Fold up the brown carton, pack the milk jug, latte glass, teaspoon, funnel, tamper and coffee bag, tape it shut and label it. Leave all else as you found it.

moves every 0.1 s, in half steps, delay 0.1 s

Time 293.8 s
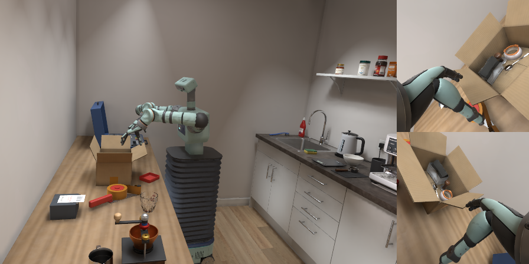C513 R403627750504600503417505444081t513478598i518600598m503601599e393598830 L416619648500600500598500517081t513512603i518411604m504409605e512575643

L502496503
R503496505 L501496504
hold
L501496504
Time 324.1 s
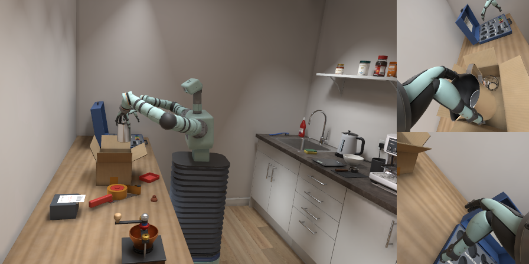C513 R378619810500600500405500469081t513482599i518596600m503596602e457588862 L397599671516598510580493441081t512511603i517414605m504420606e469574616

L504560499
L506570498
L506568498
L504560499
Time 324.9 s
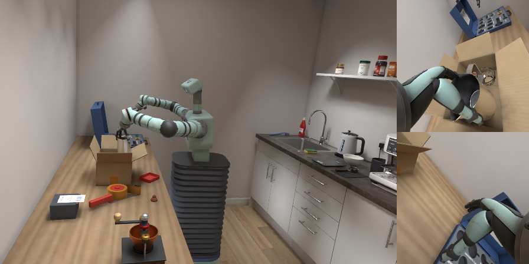C513 R378619810500600500405500469081t513482599i518596600m503596602e457588862 L398623670516598510580493441081t512511603i517414605m504420606e471584613

hold
hold
L502496499t501482504i500509502m500504500
L502502499
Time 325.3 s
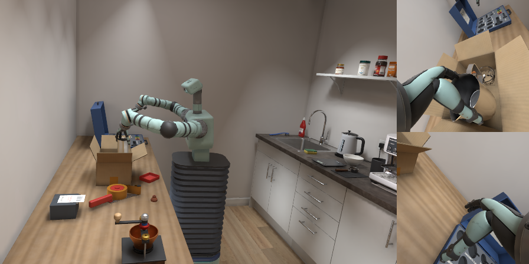C513 R378619810500600500405500469081t513482599i518596600m503596602e457588862 L398624671516598510580493441081t512511603i518414605m504420606e471585613

L498534501
L495568503
L497580502
L500582500
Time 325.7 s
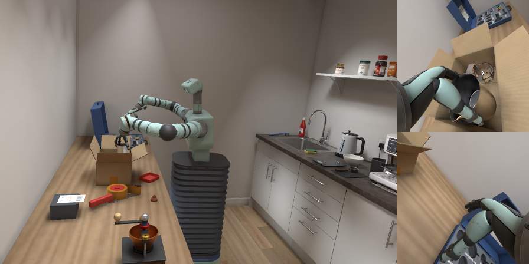C513 R378619810500600500405500469081t513482599i518596600m503596602e457588862 L397637671516598510580493441081t512512603i518414605m503420606e470591613

L502584499
L504582499
L504572499e496536505
L503558501e495528506
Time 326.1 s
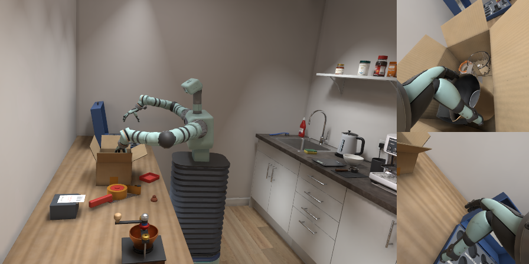C513 R378619810500600500405500469081t513482599i518596600m503596602e457588862 L397656671516598510580493441081t512512603i518414605m503420606e469601613

L503544501500500500500e495522506
L503530501
L502512499
hold
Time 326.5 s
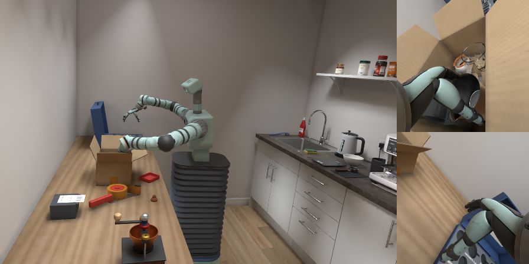C513 R378619810500600500405500469081t513482599i518596600m503596602e457588862 L397663671516598510580493441081t512512603i518414605m503420606e469604614

hold
hold
L502500499t501486504i499506502m500503500
Lt500495502i500502501m500501500
Lt500499500i500499500m500499500
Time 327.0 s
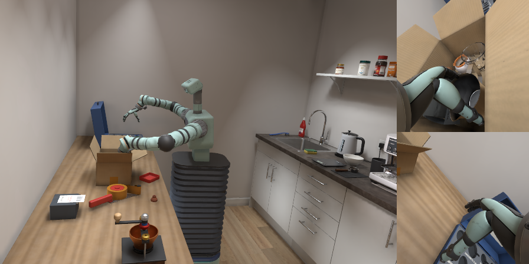C513 R378619810500600500405500469081t513482599i518596600m503596602e457588862 L397663671516598510580493441081t513513602i518414605m503420606e469604614

Lt500499500i500499500m500499500
Lt500500499i500498499m500498500
Lt499502498i500498499m500497500
Lt499504497i500494497m500493500
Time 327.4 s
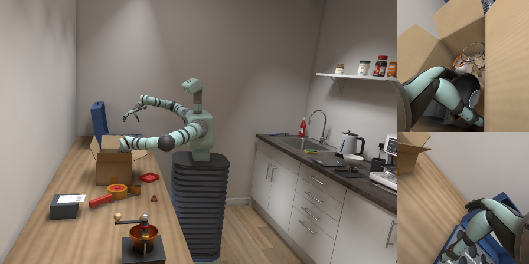C513 R378619810500600500405500469081t513482599i518596600m503596602e457588862 L397664671516598510580493441081t513514602i518413605m503419606e469604614

Lt500504498i499492496m500489497
L503494501t501503499
L503476501t501499500i500495497m500494497
L502456499t501497502i500497498
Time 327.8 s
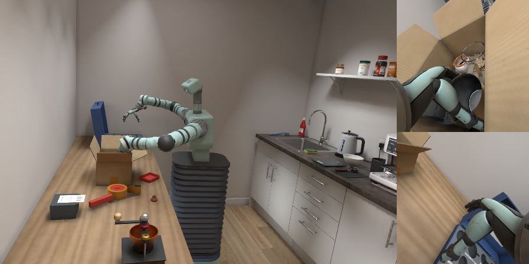C513 R378619810500600500405500469081t513482599i518596600m503596602e457588862 L397663671516598510580493441081t513519599i517409603m503408604e469603614

L503442501t500496502
L503432501t499497501
L502422499t500499500
L503424501
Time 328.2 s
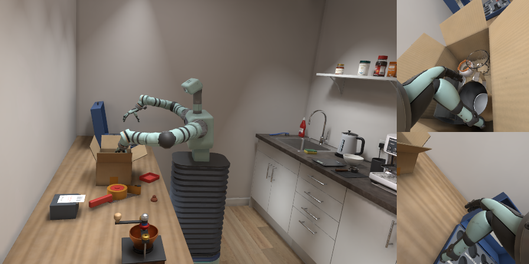C513 R378619810500600500405500469081t513482599i518596600m503596602e457588862 L397650671516598510580493441081t513515601i517410604m503406603e470596613

L503452501
hold
L500496500
hold
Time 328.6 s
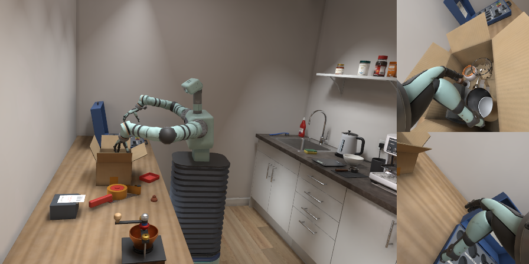C513 R378619810500600500405500469081t513482599i518596600m503596602e457588862 L397642671516598510580493441081t513515601i517410604m503406603e470593613

R502498496500498500500t500501501i500498502m500496502 Lt500502499i500494497m500497499
R499500474497486495500t500503502i500496503m500494503 Lt500507496i500486492m500492495
R495504450493472493500t500504502i500494504m500494503 Lt500512493i500484490m500487491
R492506442490466492500t500507504i500491504m500495502 Lt497513490i500484488m500487490
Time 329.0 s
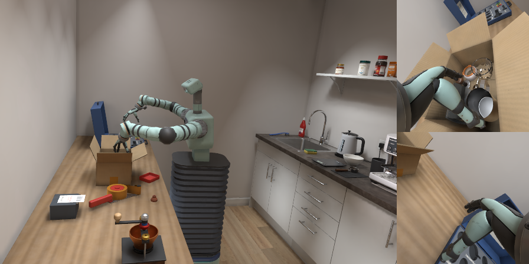C513 R377619808502600499406502465081t513483600i518595601m503593604e455590861 L397642671516598510580493441081t513517600i517406602m503403601e470593613

R493506444490466492500t500508503i500492503m500495501 L502498499t500510491i500490491m500491492
R494504446489466495500i500495501m500495500 Lt500505495i501494493m500495496
R495504447489464498500t500505502i500495501m500495500
R497504449487464499500i500496500m500495500 Lt500501499
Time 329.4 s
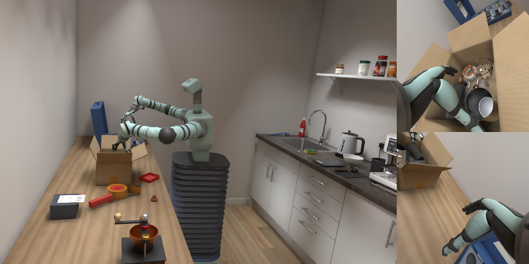C513 R375621793509599493421503438081t513491604i518585605m503586605e444598854 L397642671516598510580493441081t513531590i518391590m503390591e470593613

R495504450486466500500i500496500m500495500
R495504450486468500500t500504500i500496500m500495500
R496506452484468501500t500505500i500496500m500495500 L498494497501502502500
R496506455483468504500t500505500i500496500m500495500 L472474480502512506500
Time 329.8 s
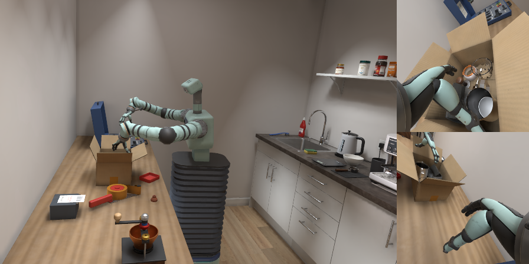C513 R374623782513598485440495420072t513495605i517579606m504580605e437605847 L397642671516598510580493441081t512531589i518389589m503389591e470593613

R496504455483468504500t500504500i500496500m500495500 L448454463505524511500
R496502455482468505500t500505500i500496500m500495500 L442446457511528512500
R496504455481470508500i500496500m500495500 L446448457515528514500
R496506455480472509500t500504500i500496500m500495500 L456450460517528515500
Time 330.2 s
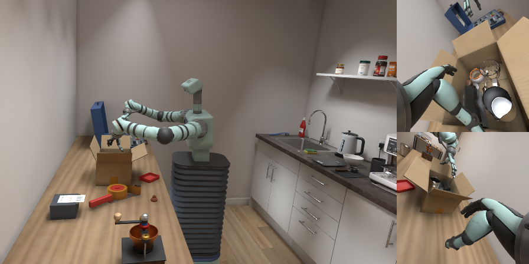C513 R373625771514596475463482409060t513501605i517574606m504574605e432611838 L385632663510598514569503427081t512531589i518389589m503389591e464595617

R497504456480472509500t500504500i500496500m500495500 L468452464519526516500
R498504458480472509500t500504500i500496500m500495500 L478452464520524518500
R498504458478472510500t500504500i500496500m500495500 L487454463521522517500e471514525
R497504456476474511500t500504500i500496500m500495500 L496460462521520517500e474516523
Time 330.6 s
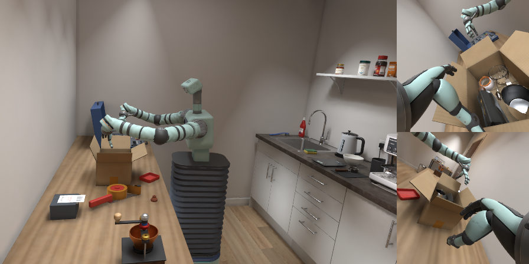C513 R372626761515592463485465407050t513506605i517569606m504568605e427617829 L378622655502596527551523417081t512531589i518389589m503389591e458598621

R497506456476476511500t500504500i500495500m500495500 L504470463520520518500e480518521
R498504458475478513500t500504500i500495500m500495500 L515484465521518520500e491526511
R498504458475478513500t500504500i500495500m500495500 L523498467522516521500e498532504
R498506458474478515500t500505500i500494500m500495500 L529510468523516523500e502540503
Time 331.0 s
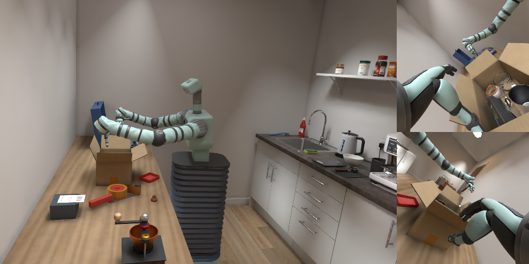C513 R370628751516584449506447415040t513510605i517564606m504562605e424622817 L379617647493590544534543416081t512531589i518389589m503389591e457603623

R497506461476482514500t500505500i500494500m500495500 L528518474522514521500e500546510
R500502476486490507500t500505500i500494500m500495500e491508455 L519514485513508513500e496530512
Rt500505500i500494500m500495500e496504476 Le494508509
R502498503498500501500t500505500i500494500m500495500
